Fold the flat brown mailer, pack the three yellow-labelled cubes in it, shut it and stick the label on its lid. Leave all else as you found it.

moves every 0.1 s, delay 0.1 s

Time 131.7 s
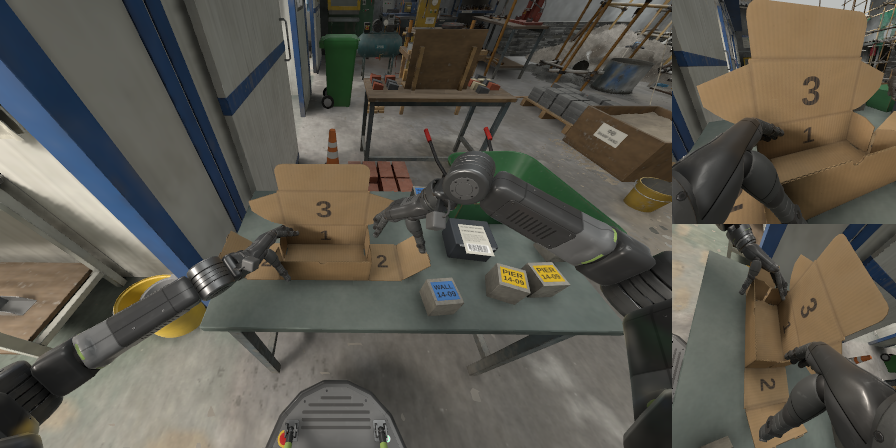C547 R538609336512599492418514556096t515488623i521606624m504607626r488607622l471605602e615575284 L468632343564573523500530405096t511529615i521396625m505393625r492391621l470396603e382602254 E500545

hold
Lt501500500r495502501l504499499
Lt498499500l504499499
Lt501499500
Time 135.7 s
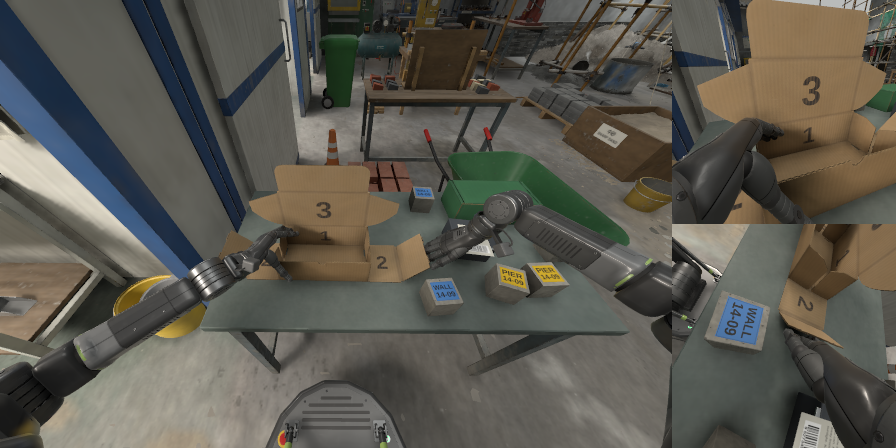C547 R582643338533594490410534526028t555604574i526640601m504653602r483645597l461621588e622579271 L468633343564573524500530405096t517529615i521396625m505393625r491390621l471394601e382603253 E500545

R476512508502491507500 Lt501500500
R475508509502490507500m500499502 Lr494503501l507501501
R475506510502490507500 Lt499500500l507500500
R476503509501490507500e489505513 Ll507501500
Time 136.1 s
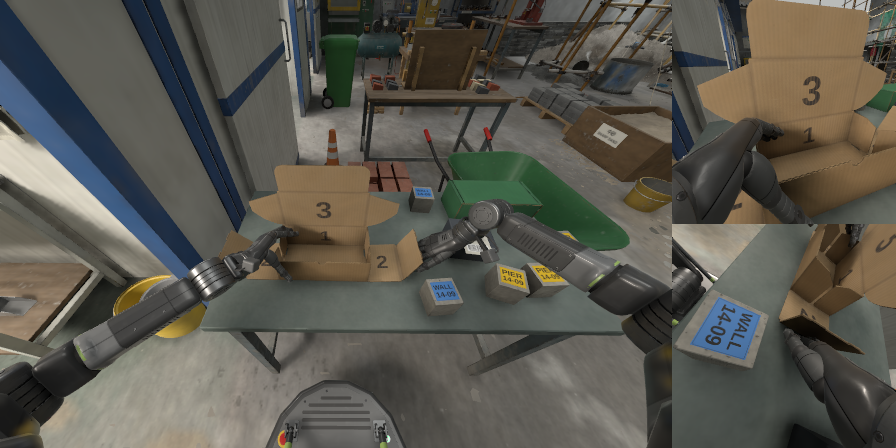C547 R573647342524597496404524516025t555604574i526640601m504648607r483645598l461621587e618583275 L468633344564574524500530405096t518529614i521396625m505393625r491390620l470394601e381603253 E500545

R481493509500490504500i501503496 L500503500499501499500
R486481509500491501500m501505495 Ll508502502
R487474508500493500500m501508492r500503497 Lr495505502l509503502
R486474506500495500500m501508491 Ll510504502
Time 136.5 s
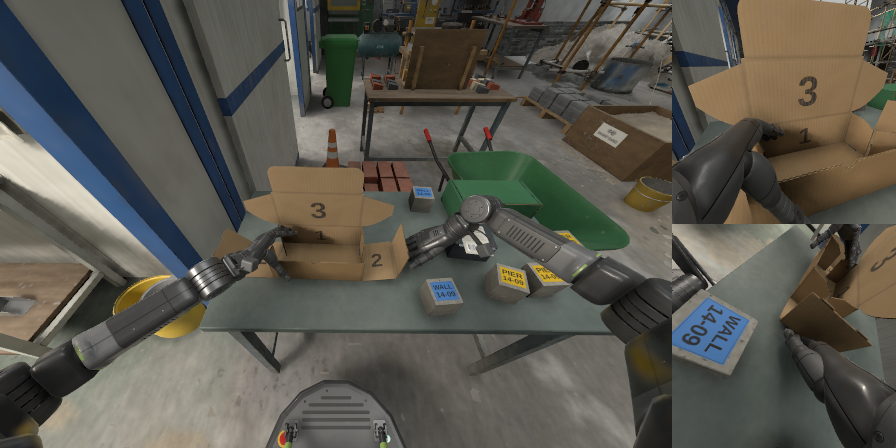C547 R568642345520598499402520505026t555604574i527640601m505650607r483643599l461621587e616582279 L467633344564573524501531405096t516529614i521396625m505393625r491389620l469392600e381603253 E500545

R483477503i500503496m500507491r499503497 Ll509504502
R481478502500498499500m499500499r499500499 Lr495506503l510504503
R479481500m499504494r499501498 Lt500501499l510505503
R477483500m499503496 Ll510505503
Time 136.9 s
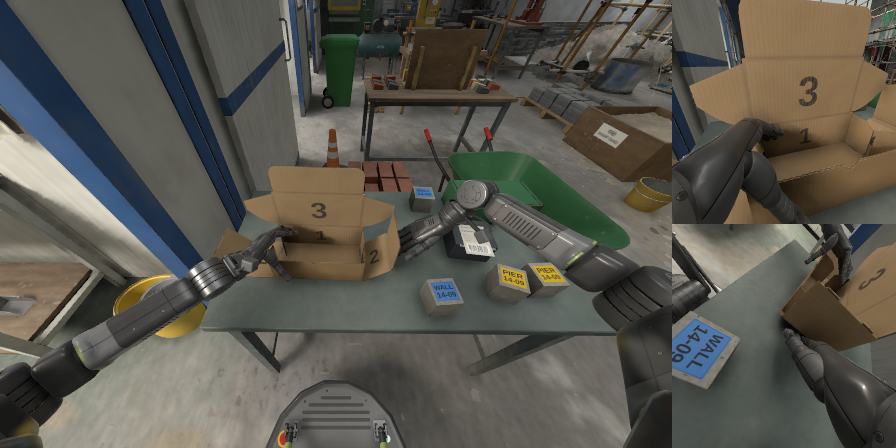C547 R561634346521598500402521502027t555604574i526641601m505652604r482643599l461622587e614580283 L467633344564573524500531405096t517529614i521396625m505393625r491389620l469393601e382603253 E500545

R475487500m500500499r500502498 Lr495507502l510505503
R477490501m500503497r500501499 Lt500499500l510505503
R485494500r500502498l500500499 Lt498499500l510505503
Rm500504495 Lt500500501l510505503
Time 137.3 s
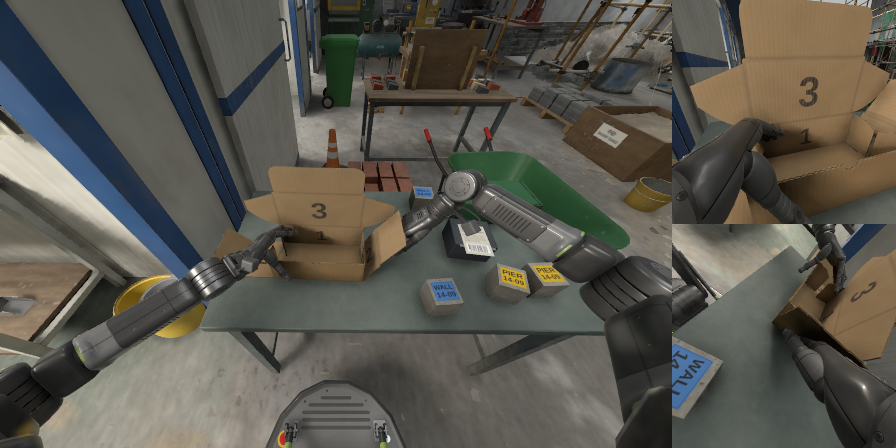C547 R554630346521598500402521502027t555604574i526641601m504650606r483644598l461622587e610580286 L467632344563573524501531405096t517529614i521396625m505393625r491391620l469394601e382603253 E500545

Rm500504494 Lt497500500l510506503
Rl500500499 Lt500500501l510506503
Rm500502497r500499501l500500499 Lt500499500r495505502l510506503
Rt506497502i500501499l500500499 Lt501500500l510506503
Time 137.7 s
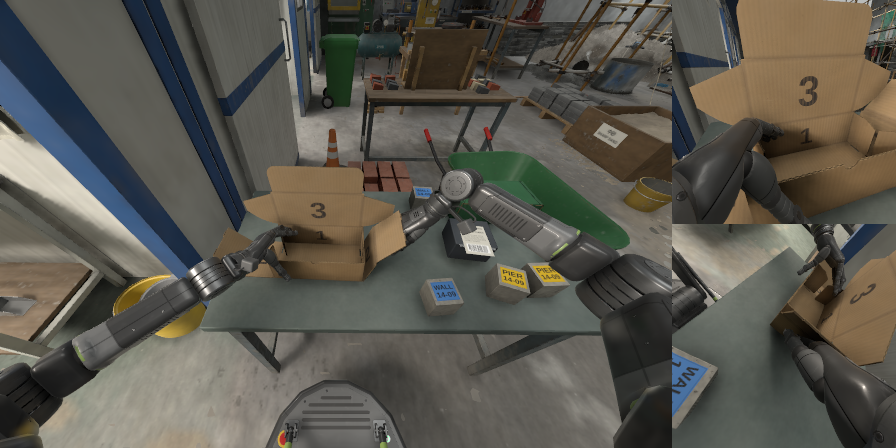C547 R553630346521598500402521502027t555604574i526641601m505650606r482645597l461619590e611580286 L467632344563573524501531405096t516529614i521396625m505393625r491391620l470395602e382603253 E500545

Rt521476515i498491509m500497502r501496504l500501499 Lt501500500l509505503
Rt519447533i496480516m499479513r501494506l502499501 Lt499500500l509506503
Rt492421544i496471520m499465516r503477517l505494506
Rt447412534i497480512m500464511r504470518l508489509 Lr495504502l509506503
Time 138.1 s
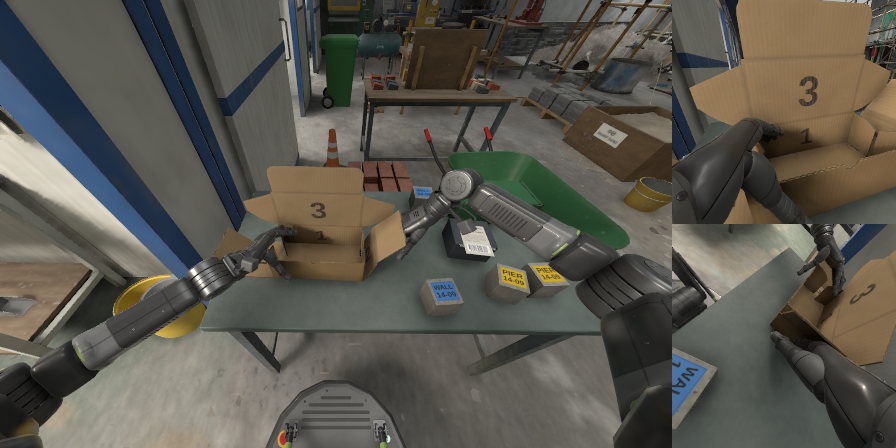C547 R553630346521598500402521502048t576567599i523626614m504635618r484638604l463616593e611580286 L467632344563573525501531405096t517529614i521396625m505393625r491391621l470395602e382603253 E500545

R500500500t448437516i498485507r503479512l507493506 Ll509506503
Rt465466501m500491501r502485506l505495504 Ll509506503
Rt488486497i500498501l502497502 Ll509505503
Rt491495498 Ll509505503
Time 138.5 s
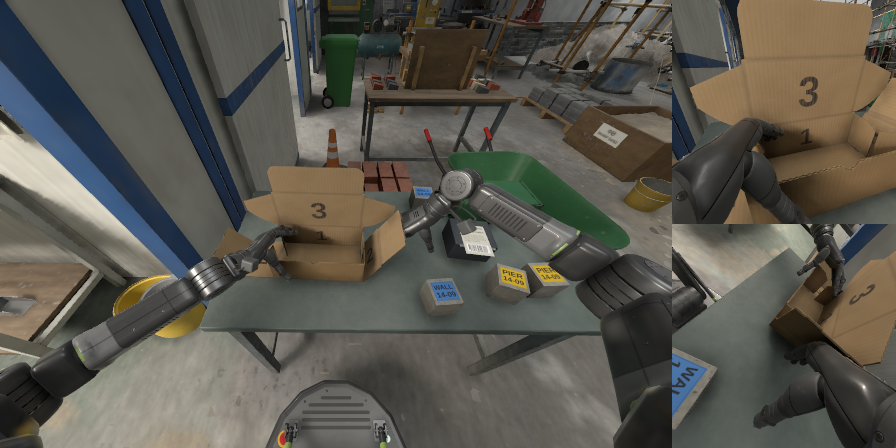C547 R553630346521598500402521502096t521490624i521603625m504605625r488608621l471605602e610580286 L467632344563573524500531405096t517529614i521396625m505393625r491391621l470396602e382603253 E500545

Rt494498499r500499500 Ll509505503
Ll509505503
R500499500500500502500t499508501i500495501m500496500r500496500l501497502 Ll508505503
R501497500500500506500t499514501i500489501m500490500r500490500l501493504 Ll508505503
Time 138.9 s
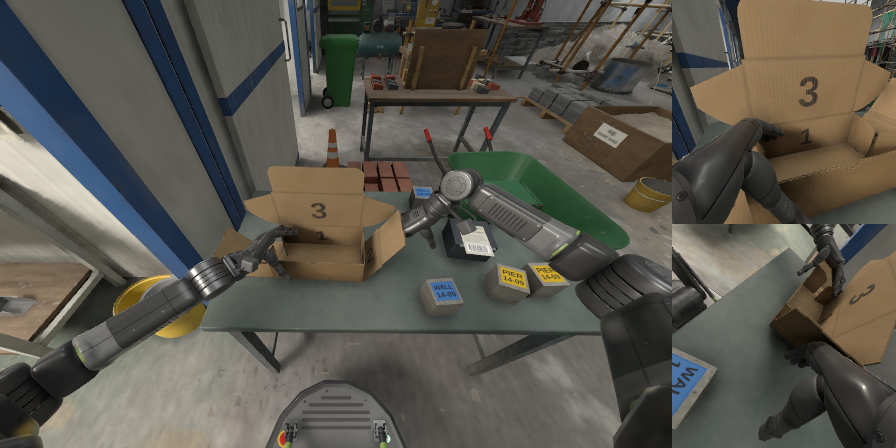C547 R553630346520598500402520502096t516488623i521605624m504604625r488606621l472605602e611580286 L467632344563573524500531405096t516529614i521396625m505393625r491390621l470395602e382603253 E500545

R503496500500501511500t499515501i500488501m500489500r500488500l501492504 Ll508505503
R504495500500501513500t500513500i500488500m500489500r500488500l500492504 Ll508505503
R504496499500500514500t500512500i500489500m500489500r500488500l500492503 Ll508505503
R504496499501500514500t500507500i500489500m500489500r500488500l500492503 Ll508505503
